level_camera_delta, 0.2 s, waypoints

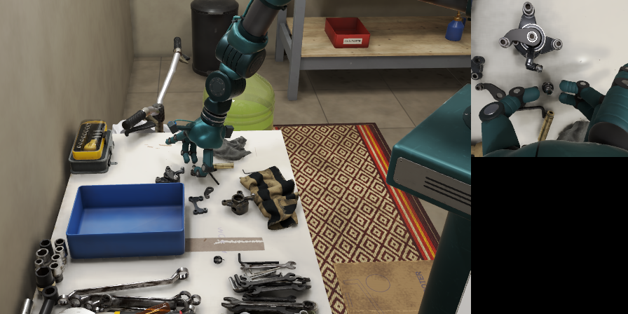R -94 802 1158, -33 94 -2, -42 -13 90, 27, tips 0 -24 128, 35 100 132, 12 22 131, -12 22 131, -35 102 130. Camera 824, 1 55 83, 100 -2 0

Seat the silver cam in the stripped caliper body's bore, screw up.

R501504501505502482501t500499500i500504496m500501500r500500500l500500500
